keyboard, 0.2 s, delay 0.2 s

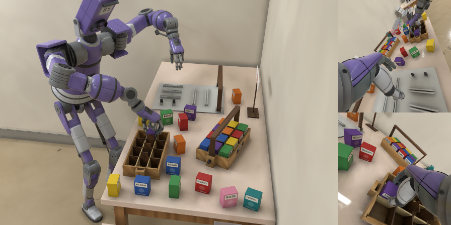R -79 982 1413, -2 100 0, 98 2 -18, 34, tips 15 21 124, 23 70 125, 7 70 125, -10 43 56. L 33 841 1854, 0 100 0, -38 0 93, 74, tips 15 -2 125, 24 -91 126, 6 -91 125, -10 -40 66. Base. Camera 1064, 0 53 85, 100 0 0

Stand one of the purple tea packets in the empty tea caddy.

R> f4 x15
